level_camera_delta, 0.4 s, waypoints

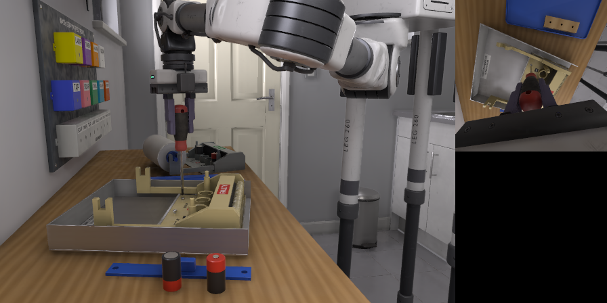R -101 98 790, 0 100 0, 86 0 52, 31. Base. Camera 278, 0 19 98, 100 1 0

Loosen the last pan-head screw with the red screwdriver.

R499501501501608500490 B500500500
